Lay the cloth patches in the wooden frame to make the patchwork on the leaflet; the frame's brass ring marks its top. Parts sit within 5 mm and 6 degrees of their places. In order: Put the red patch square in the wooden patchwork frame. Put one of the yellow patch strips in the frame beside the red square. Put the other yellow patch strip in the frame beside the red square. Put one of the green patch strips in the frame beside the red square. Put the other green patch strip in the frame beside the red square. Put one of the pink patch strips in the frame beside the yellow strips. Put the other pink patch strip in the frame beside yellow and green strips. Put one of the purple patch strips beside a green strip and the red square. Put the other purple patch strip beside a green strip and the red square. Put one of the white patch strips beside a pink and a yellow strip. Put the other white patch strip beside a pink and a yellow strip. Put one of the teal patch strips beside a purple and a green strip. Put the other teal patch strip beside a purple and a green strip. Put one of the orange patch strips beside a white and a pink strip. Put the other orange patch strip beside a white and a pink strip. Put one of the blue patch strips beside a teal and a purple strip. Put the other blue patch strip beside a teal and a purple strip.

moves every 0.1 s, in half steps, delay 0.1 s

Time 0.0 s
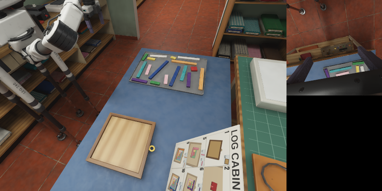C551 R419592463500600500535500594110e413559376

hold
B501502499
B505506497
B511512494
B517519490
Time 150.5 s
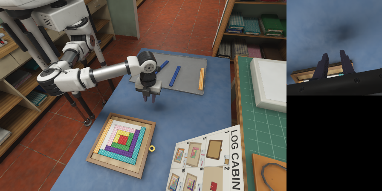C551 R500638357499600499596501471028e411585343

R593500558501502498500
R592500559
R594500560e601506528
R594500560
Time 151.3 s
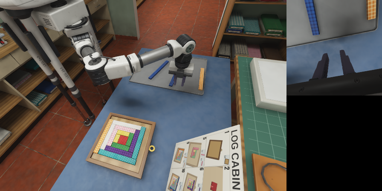C551 R540638383499600499596501470028e453585358

R592502559
R594502560501502498500
R595502558
R589506556
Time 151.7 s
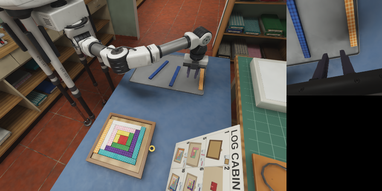C551 R557639394499600499595501470028e471585375

R581510550
R560512538
R538514522
R519510508
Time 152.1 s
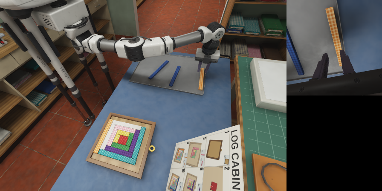C551 R572641404499600499595501470028e483587391

hold
hold
hold
hold
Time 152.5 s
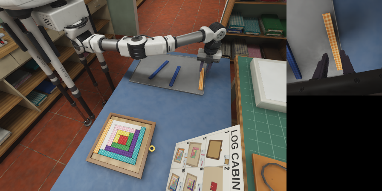C551 R573642404500600499595500470028e483587392

R502514501
R500532500
R500554500
R499562497
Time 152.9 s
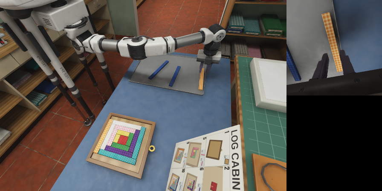C551 R573646404500600499595500470028e483590392

R500552500
R500534500
R500516500
hold
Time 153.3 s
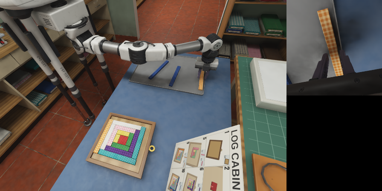C551 R573655404500600499595500470028e483594391

hold
R500502500500502500472
hold
hold
hold
